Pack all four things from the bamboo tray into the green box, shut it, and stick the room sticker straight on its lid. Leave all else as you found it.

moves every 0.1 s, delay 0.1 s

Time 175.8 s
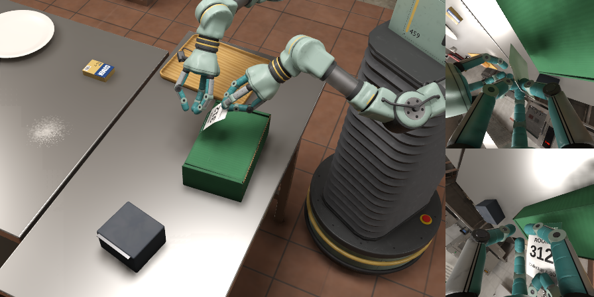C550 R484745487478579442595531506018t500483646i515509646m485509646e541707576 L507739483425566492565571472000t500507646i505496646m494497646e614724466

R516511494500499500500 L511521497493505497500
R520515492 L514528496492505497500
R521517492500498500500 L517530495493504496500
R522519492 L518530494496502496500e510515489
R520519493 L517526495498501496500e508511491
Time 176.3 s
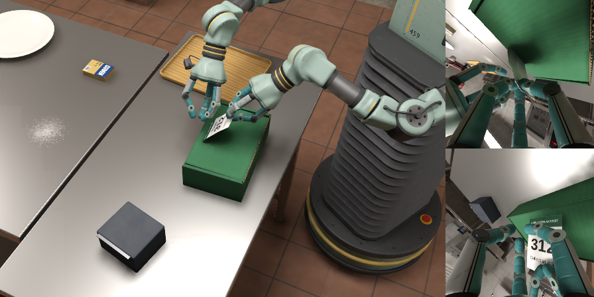C550 R490750484479579442595531507018t500483646i515509646m485509646e541710577 L511747482427568490566565463000t500507646i505496646m494497646e616728464

R518517494 L516523495499500496500
R515515495 L513520496498500495500
R513513497 L511518497498500495500
R510513497 L508515498
R508514499 L506511499
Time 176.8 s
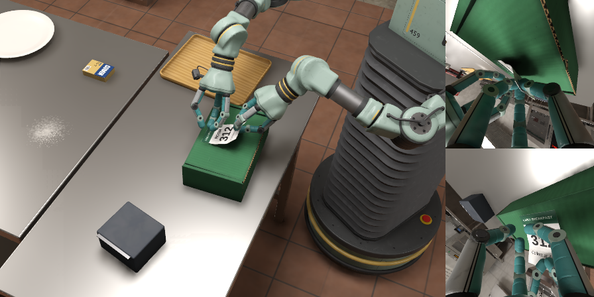C550 R495756482479579442595531508018t500483646i515509646m485509646e541714579 L515756480431572489570560461000t500507646i505496646m494497646e619731460

R506514499 L504506499
R505512499
R503509500
R502506500 L502499500
hold
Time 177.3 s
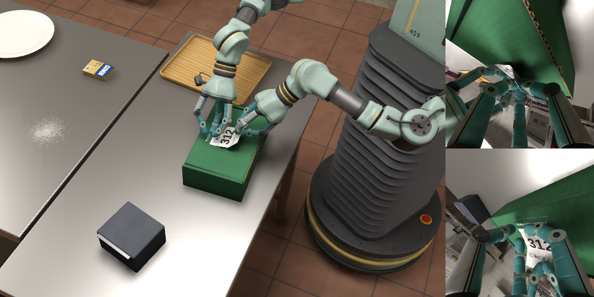C550 R497762482480579442595531508018t500483646i514508646m485509646e541717579 L516759480432573489570559461000t500507646i505496646m494497646e620733460

hold
hold
hold
Ri502500501
Ri503501501 L501499500
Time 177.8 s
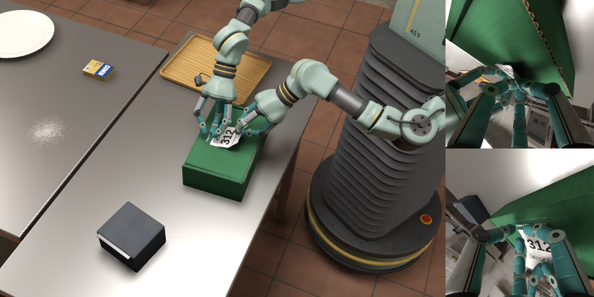C550 R496762482480579442595530508017t500483646i513508646m485509646e541717579 L516759480432573489570559461000t500507646i505496646m494497645e620733460

hold
Ri504501502
hold
Ri504501502
Ri504501502
hold
Ri505501502 Lt500489494i485510489m514508490
R502501500 Lt500496498i495503497m505503497
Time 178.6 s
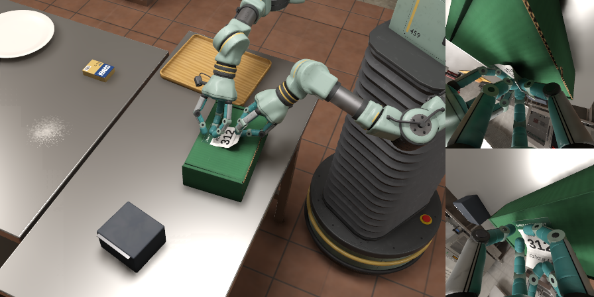C550 R497762482480579442595531508017t500483646i513508646m485509646e541717579 L516759480432573489570559461000t500507646i505496646m494497646e620733460

R502502500 Lt500501500i501500500m499500500
Ri505502502 L504497499t500502500i502499500m498499500
Ri506502502 L508495497t500503500i503499500m497499500
L514491495t500504500i503498500m497498500
L518487492t500508500i507497500m494496500
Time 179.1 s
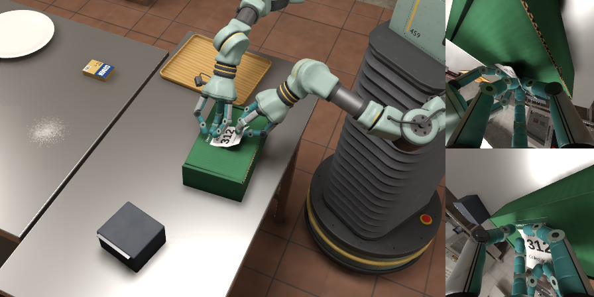C550 R497762482480579442595531508017t500483646i513508646m485509646e541717579 L517759480432573489570559461004t500510646i508494647m491495646e620733460

Ri507502502 L516478483t500508500
R503502500i508502503 L510469474t500508500i505498500m496497501
R508502498i508503503 L502460465
R515502496i508504503 L494456460t500503500
R520502494 L490454458
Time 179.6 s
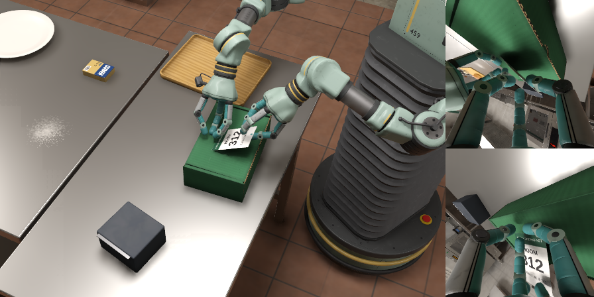C550 R497762481479579442595531508017t500483646i515505646m485509646e541717579 L520750472432573489570559461020t500521646i514491647m486492647e623729454

R523502493i506507503 L489454458t500500501
R525502492 L490459463t500499501
R524502492i506508503 L493466470t500498501
R520502494i506509503 L496478480t500498500
Ri506510503 Lt500498500
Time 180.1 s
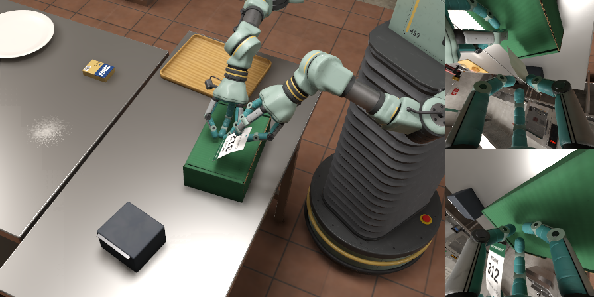C550 R504762479479579442595531508017t500483646i516505646m485509646e541717580 L516735458433573489571559461020t500520647i514491647m486491647e622717453

Ri505510503 Lt500498499
Ri505510503 Lt500498499
hold
Ri506510503 Lt500499500
hold
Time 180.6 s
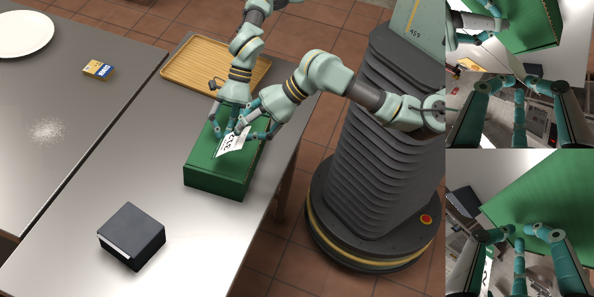C550 R506762478479579442595531508018t500483646i515508646m485509646e541717580 L515733456432573489571559461018t500518646i514491647m486491647e621714453

hold
R500496500 Li497502500m504502500
R496488502 Lt500501500i496503500m504503500
R485477505 Li496503500m505503500
R474466510 L502498500i495503500m505503500
R460460515i499497499 Li495503500m505503500
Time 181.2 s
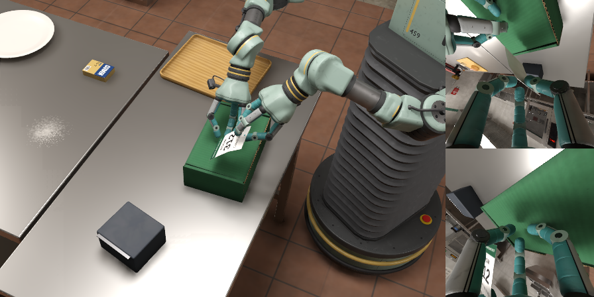C550 R505760478480579442595531508023t500483646i519515649m485509646e541716580 L515733456432573489571559461013t500518646i511493647m489494647e621714453

R453460517i496493498 L502498502i495503500m505503500
R455466517500499500500i495493498 L500500509i495503499m505503499
R463473514 L496503519500500501500t500497499i496502497m504502497
R476482509i498498499 L491507533501500503500t500492497i491505493m510505493
L488509546501500504500t500487494i484508488m516508488
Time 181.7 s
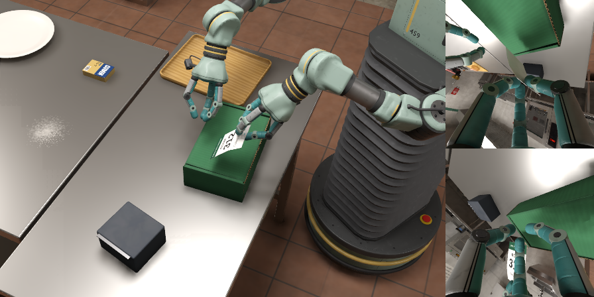C550 R489748484480579442595530509019t500483646i516510647m485509646e541708576 L515733458432573489570559461005t500518646i507497647m494497647e621714454

L485511554502499505500t500487493i481509486m519509486
L485511557502499505500t500492496i484506490m516507490
R502497501 L487511551502499505500t500492496i484507490m516507490
L490508541i483507490m517507489
L494504526t500491496
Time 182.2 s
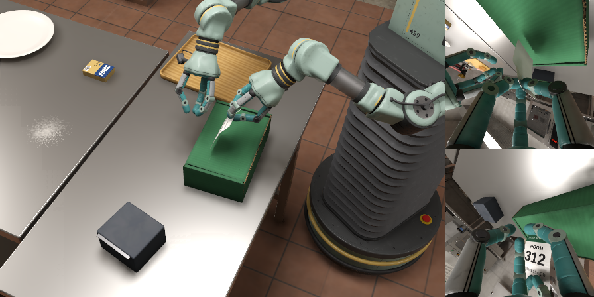C550 R485745485480579442595530509018t500483646i515509647m485509646e542707574 L509738476429569489568564463000t500512644i506499645m495500645e615719463

Li483507488m517507488
Lt500490495i482507488m518508488
L502499502i481508488
Lt500490494i481508487m519508487
Lt500489494
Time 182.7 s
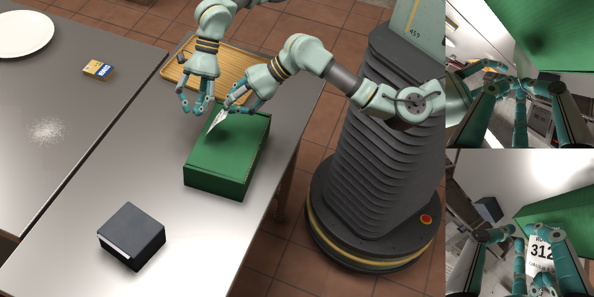C550 R485745485480579442595530509018t500483646i515509647m485509646e542707574 L507739483427568490566565463000t500512644i506500645m495500645e614721466

hold
hold
R505501500498503498500 L504504499502501502500
R508503499497506494500 L507510497503501504500
R512506498495509490500 L511518495505501505500
R515507496494512486500 L514524494505501505500
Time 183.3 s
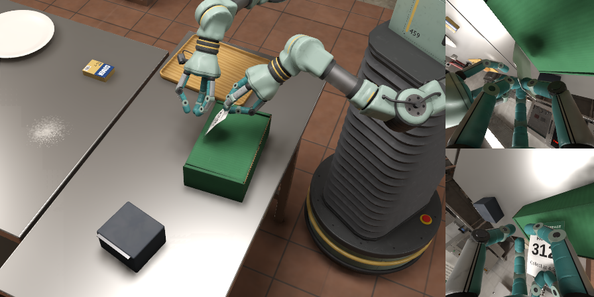C550 R486746485480579441596529507018t500483646i515509647m485509646e541707575 L507740483427567491565567464000t500511644i506500645m495500645e614723465

R517510496493514484500 L516526494504501503500
R519512495493515483500 L516526495502501500500
R520513495493514484500 L515523495500500498500
R520513495494512486500 L514521496499500496500
R520513495496508490500 L513519496499500496500
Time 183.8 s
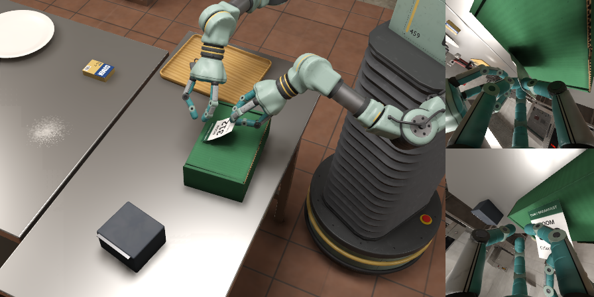C550 R491750483485577438599510488018t500483646i515509647m485509646e541712578 L512750481424565495563570466000t500511644i506500645m495500645e620733460

R519512495497505494500 L511517497499500496500
R517512495 L510516497499500497500
R516511496 L508514497499500497500
R514509496 L506512498
R513509497 L504509499
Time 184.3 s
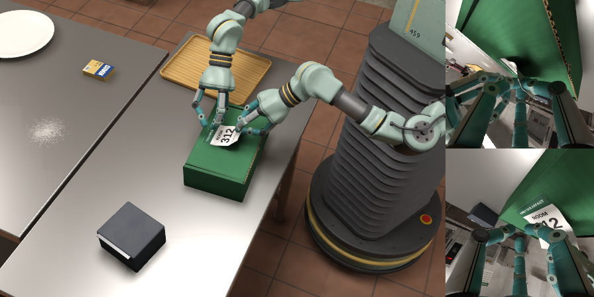C550 R497755481487575436598500480018t500483646i515509647m485509646e540717580 L516757480428569494566566465000t500511644i506500645m495500645e622736459

R513511496 L503506499500500499500
R515516496
R513518496
R511517497
R506513498 L502498500
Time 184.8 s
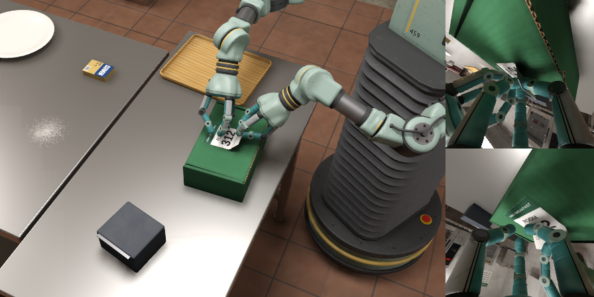C550 R502760480487575436598500480018t500483646i515509647m485509646e541720581 L516760480429570494567565465000t500511644i506500645m495500645e622737459

R504510499 L502498500
R500507501
R495505502i505501502
R489504504i507501503
R485504505i509500503
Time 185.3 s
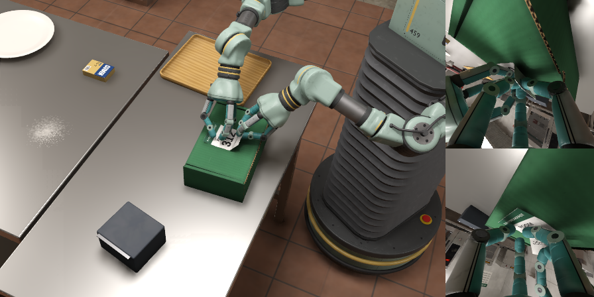C550 R502763480487575435598500480015t500483646i509509644m485509646e541722581 L516760479429570493567565465000t500511644i506500645m495500645e622737459

R481503507i510500504
R481503508i511500504
R485502507i512500504
Ri513499505
Ri514499505
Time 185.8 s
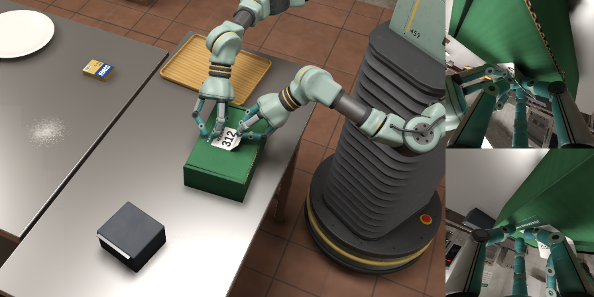C550 R496763481488575435598499481016t500483646i508512645m485509646e541721580 L516760479429570494567565465000t500511644i506500645m495500645e622737459

Ri515498505
Ri516497505
Ri517496505
R501504502i518496504 Lt500492496i485506491m515506491
R505504501i519495504 Lt500497499i495502497m505502497
R510505499i520495504 Lt500501500i501500500m499500500
R514505498i521494504 Lt500502500i502499500m498499500
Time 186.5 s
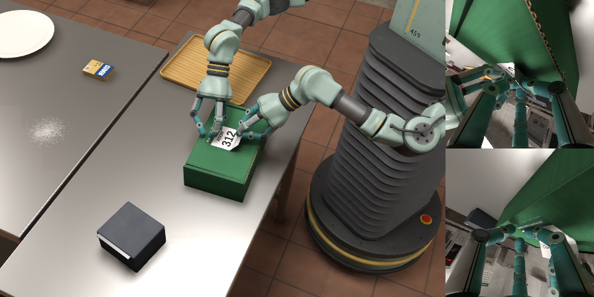C550 R496763481488575435598499481017t500483646i510511646m485509646e541721580 L516760479429570494567565465000t500512645i506500645m495500646e622737459

R518506497i522495504 Lt500503500i502498500m497498500
R519506497 Lt500503499i502498499
R519507497i522502506
R516507497i522505506 L505498499t500501499i502499500
R512508498i522510507 L508498498
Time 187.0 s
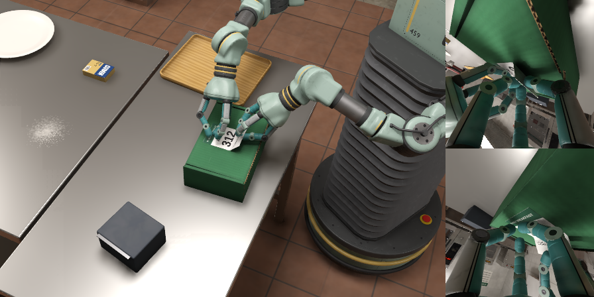C550 R500763480486575435598501480016t500483646i514496643m485509646e541721581 L516760480429570494567565465007t500517645i509498645m491498646e622737459

R510508498i522514508 L512497496e506499491
R509508498i522516508 L515497495t500498499
R510508498i523516508 L518496494
R510508497i523515508 L519496493t500497498
R510508498i524515508 L518496494t500496498
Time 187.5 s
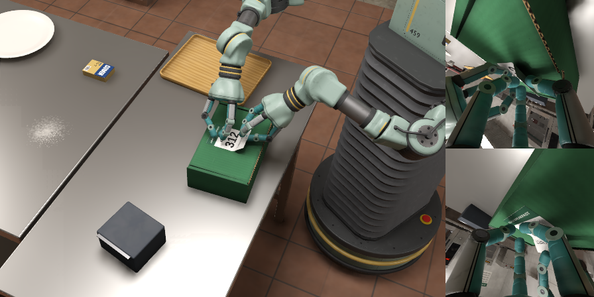C550 R503762479487575435598501480016t500483646i514501644m485509646e541721582 L520760479429570494567565465009t500519645i510497645m491498646e624737456

R509509498i524515507 L515496494
Ri524515507 L511496496t500495498
Ri525514507
hold
Ri526510506 Lt500496497
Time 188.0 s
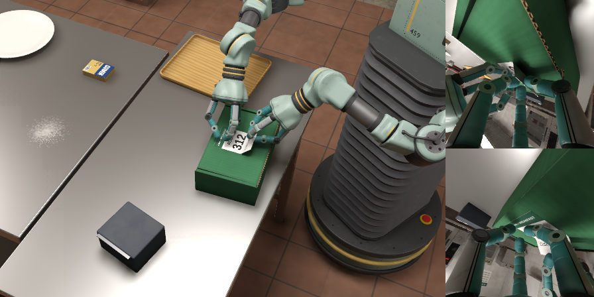C550 R505762479487575435598500480017t500483646i512510646m485509646e541722582 L524759477429570494567565465008t500517645i510497645m491498646e628738452

Ri527509506
hold
Ri528509506 L502497499499500499500t500501499i506496501m493495500
R502510500i528508506 L501497500498500495500t500508500i510492501m489492500
R501511500i529508506 L499498501496500489500t500511501i510492501m489492501
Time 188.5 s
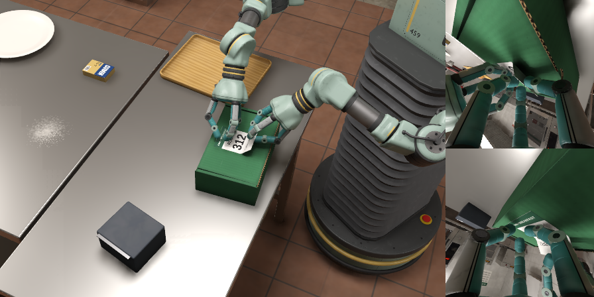C550 R505762479487575435598500480017t500483646i513510646m485509646e541722582 L525759477429570493567565465013t500518644i512495646m488496646e628738452

R500512501i529508506 L497500501494500483500t500511501m493494501
R498513501i529507506 L497502501493500480500t500508501
R497513502i530507506 L498503500493500478500
R496514502i531506506 L500504500493500478500t500503501
L503504499494500479500t500502501e477464526
